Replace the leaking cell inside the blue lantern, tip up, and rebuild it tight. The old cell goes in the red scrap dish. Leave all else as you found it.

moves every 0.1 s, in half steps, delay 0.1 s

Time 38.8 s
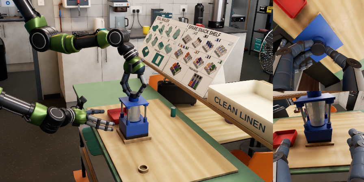C520 R468633517590527533534500406126t500425646i512574647m488574647e357565464 L497608528500600500589500455022t500521644i512481646m488482646e399559563

L497498501500504500500t500491497i500507498m500505498
L497498501500510500500t500500499i500501500m500501500
L497498503500532500500t500501500i500499500m500498500
L497498503500558500500t500502500i500497500m500497500
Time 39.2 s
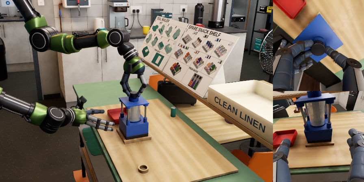C520 R468633517590527533534500406126t500425646i512574647m488574647e357565464 L497608528500600500588500453024t500522644i512481646m488481646e399559563

L497498501500586500500t500503500i500496500m500496500
L497498501500608500500t500502500i500497500
L496498500498620499500
L498496499498626499500
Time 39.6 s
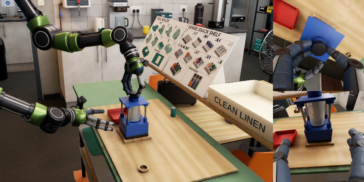C520 R468633518590527533534500406126t500425646i512574647m488574647e358565464 L496608529499600501560501420031t500525644i512477646m488478646e403557565

L498498499497628501500
L498496499497628501500i500499500m500499500
L497496501497628501500i500498500m500498500
L497496501497626501500t500501500
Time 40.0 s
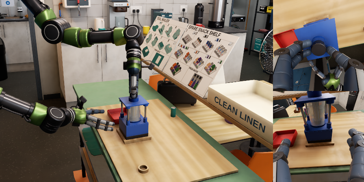C520 R468633518590527533534500406126t500425646i512574647m488574647e357565464 L496608529500600501490501401032t500526644i512476646m488477646e414549564

L496496500497626501500t500501501m500498501
L496496500499620502500i500499500
L494494499499586502500
hold
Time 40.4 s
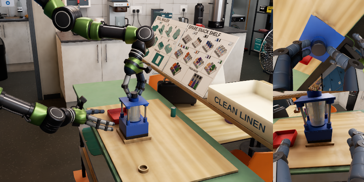C520 R468633518590527533534500406126t500425646i512574647m488574647e357565464 L497608529500600500425500433035t500527645i512475646m488475647e427534560

L494496499
L495498502500504500500
Lt500501500
hold
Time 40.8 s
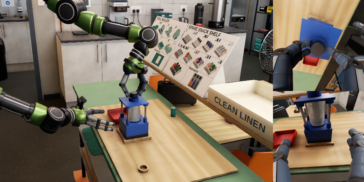C520 R468633517590527533534500406126t500425646i512574647m488574647e357565464 L496608528500600500414499449036t500527645i512474646m488474647e431528558

hold
L497498501500498500500t500495500i500505500m500506500
L498498499
L497498501500496500500t500495500
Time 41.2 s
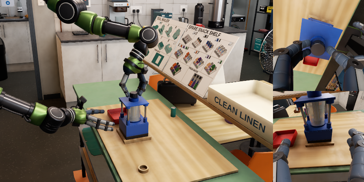C520 R468633518590527533534500406126t500425646i512574647m488574647e357565464 L496608528500600500414499449032t500525645i512476646m488477647e431528558

L497498501500490500500i500501500
L497498501500468500500t500492498i500505499m500507498
L497498501501442498500t500485495i500511497m500512496
L497498501501414498500t500482492i500513495m500516494
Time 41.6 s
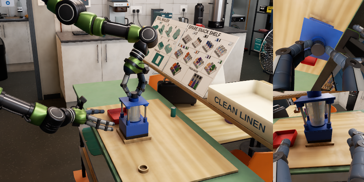C520 R468633517590527533534500406126t500425646i512574647m488574647e357565464 L497608528499600500420500440024t500521645i512480646m488480647e430530559

L497498501498392499500t500485493i500509496m500513495
L497496501498380499500t500486495i500509497m500513496
L497496503498374499500t500488496i500507498m500512496
L497496501498374499500m500511497
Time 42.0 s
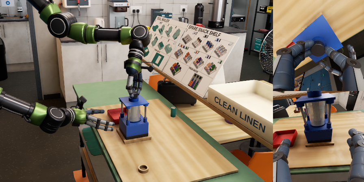C520 R468633518590527533534500406126t500425646i512574647m488574647e357565464 L497608528500600501470501405022t500520645i512482645m488481646e419544563

L497496501498374499500t500485495i500509498m500513496
L497496501498374499500t500484494i500510497m500514495
L497496503498372499500t500485495i500509497m500513496
L497496501499372497500m500514496
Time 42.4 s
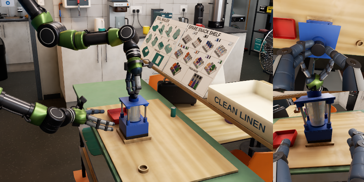C520 R468633517590527533534500406126t500425646i512574647m488574647e357565464 L497608528499600500543501410022t500520645i512482646m488481646e407554565

L497496501501380498500i500510497
L498496499501416498500i500509497m500513496
L498496499501454498500t500486495i500508497m500512496
Lt500488496i500507498m500511496
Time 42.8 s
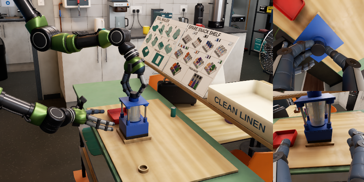C520 R468633518590527533534500406126t500425646i512574647m488574647e357565464 L497608529499600499587501452022t500520645i512482646m488481647e400559563

L497496501501496498500t500493498i500503499m500507498
hold
Lt500493498i500503499
Lt500496499i500502499m500504499
L497498501500504500500t500499500i500501500m500501500
L496498500500520500500t500501500i500499500m500499500
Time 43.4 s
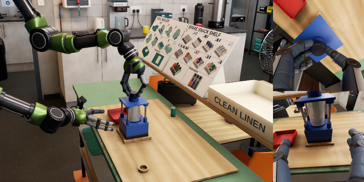C520 R468633518590527533534500406126t500425646i512574647m488574647e357565464 L497608529500600500589500455024t500521645i512481646m488480647e399559563

L496498500500544500500t500503500i500498500m500497500
L496498500500574500500t500504500i500496500m500496500
L497498501500600500500t500504500i500496500m500496500
L497498501498616499500i500496500m500496500
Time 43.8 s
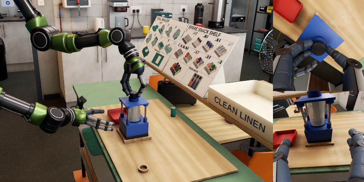C520 R468633518590527533534500406126t500425646i512574647m488574647e357565464 L497608528499600500577501437030t500524645i512479646m488477647e401558564

L497498501498624499500t500501500
L497498501498626499500i500498500
L498498499498626499500m500500499
L498496499497626501500
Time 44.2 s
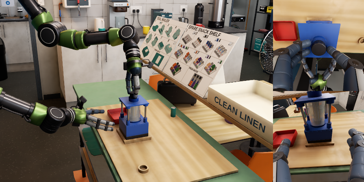C520 R468633518590527533534500406126t500425646i512574647m488574647e358565464 L496608529500600501518501402036t500527646i512475646m488474647e409553565

L498496499497628501500
L497496501497628501500
L496496500499628502500
L494496499499604502500
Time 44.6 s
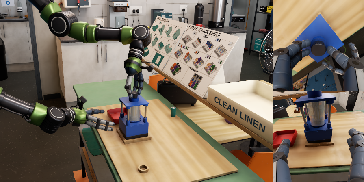C520 R468633518590527533534500406126t500425646i512574647m488574647e357565464 L497608529501600500446501416036t500527646i512474646m488474646e422541562

L494494499499564502500
hold
hold
hold
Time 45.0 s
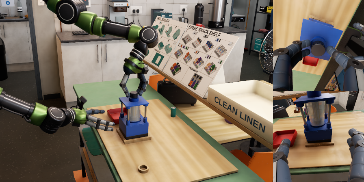C520 R468633517590527533534500406126t500425646i512574647m488574647e357565464 L497608528500600500414500449036t500527646i512474646m488474646e431529558

hold
Lt500496500i500504500m500503500
L497498501500498500500t500495500i500505500m500504500
L497498501500496500500t500495500m500504500
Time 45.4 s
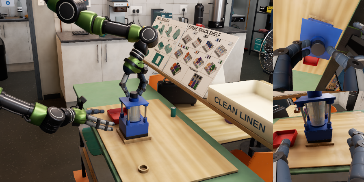C520 R468633518590527533534500406126t500425646i512574647m488574647e357565464 L496608529500600500414500449034t500526646i512475646m488475646e431528558

L497498501500490500500i500504500m500504500
L497498501500468500500t500496499m500502500
L497498501500442500500t500490496i500506498m500505498
L497500503501414498500t500492497
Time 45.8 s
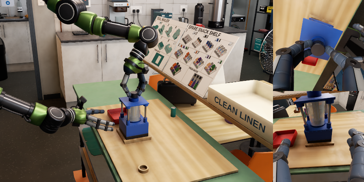C520 R468633517590527533534500406126t500425646i512574647m488574647e357565464 L497608528499600500418500443026t500522646i512479647m488479646e430530559

L497498503501392498500t500492497
L497498503498380499500t500490497i500506498m500505499
L497498503498374499500t500488496i500508497m500507498
L497496503498372499500t500487495i500509497m500508498
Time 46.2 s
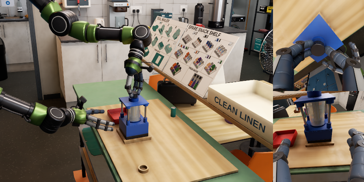C520 R468633517590527533534500406126t500425646i512574647m488574647e357565464 L497608528500600501461501408023t500521645i512481646m488480645e420544563

L497496501498372499500t500485494i500511496m500509497
L497496501498372499500t500483494i500512496m500511497
L497496501499372497500t500484494
L497496501499372497500
